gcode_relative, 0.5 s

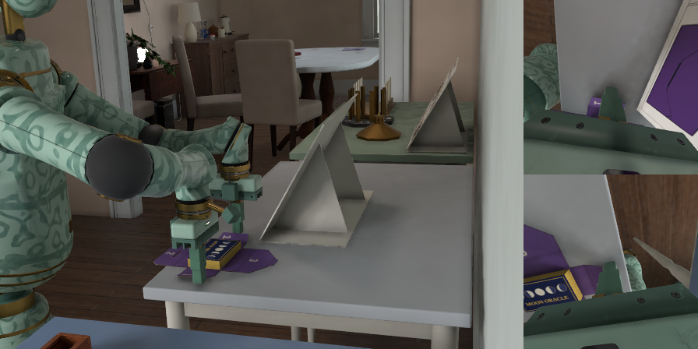R 405 -217 19, 0 -1 -100, -48 -88 1, 0. L 513 33 20, 0 0 -100, 88 -47 0, 0. Base. Camera 340 -1429 530, 15 95 -26, 98 -17 -5

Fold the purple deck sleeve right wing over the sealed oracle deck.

T1 G91 G1 X3.5 Y6.3 Z-2.5 A4.5 B-2.6 C-0.1 S0.0
T2 G91 G1 X-3.7 Y-6.3 Z-2.1 A-4.4 B2.5 C-0.1 S0.0
